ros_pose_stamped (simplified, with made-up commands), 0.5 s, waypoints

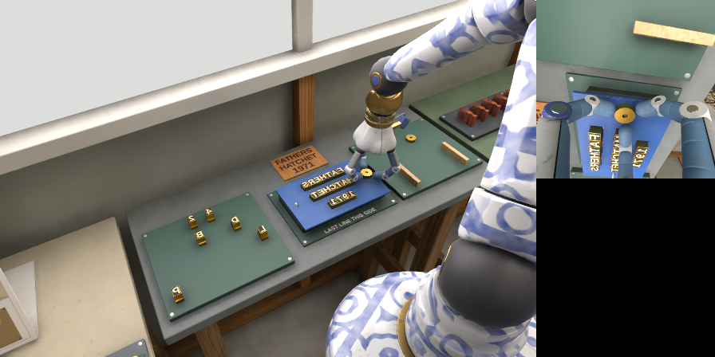R 354 -284 26, 3 8 -100, -69 72 4, 30, tips 0 -24 133, 20 11 133, -20 11 132. Base. Camera 89 346 665, 49 -53 -69, -78 -63 -6
pose: {position: {x: 0.3544, y: -0.2837, z: 0.0262}, orientation: {x: -0.374, y: 0.926, z: 0.033, w: 0.029}}
gripper: {position: 0.0302}
thumb: {thumb_x: 0.0000, thumb_y: -0.0236, thumb_z: 0.1327}
index: {index_x: 0.0198, index_y: 0.0115, index_z: 0.1325}
middle: {middle_x: -0.0199, middle_y: 0.0112, middle_z: 0.1323}
base: {forward: 0.0000, left: 0.0000, turn_left: 0.000}

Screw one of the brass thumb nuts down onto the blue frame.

pose: {position: {x: 0.3533, y: -0.2836, z: 0.0246}, orientation: {x: -0.465, y: 0.884, z: 0.031, w: 0.034}}
gripper: {position: 0.0265}
thumb: {thumb_x: 0.0000, thumb_y: -0.0196, thumb_z: 0.1327}
index: {index_x: 0.0178, index_y: 0.0105, index_z: 0.1325}
middle: {middle_x: -0.0179, middle_y: 0.0102, middle_z: 0.1323}
base: {forward: -0.0001, left: 0.0002, turn_left: 0.000}
